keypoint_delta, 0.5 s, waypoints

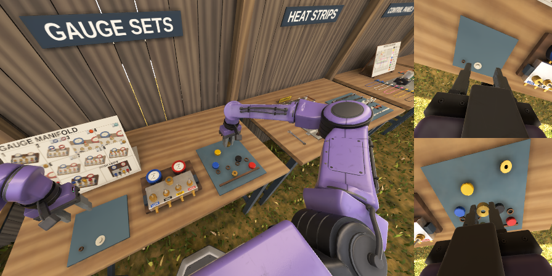R 111 545 489, 0 100 1, 91 0 41, 26. L -430 501 144, 0 100 0, 82 0 57, 50. Base. Camera 643, 0 72 70, 100 0 0

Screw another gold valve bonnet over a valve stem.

R351467375530501503473501495 L500500500 B500500500
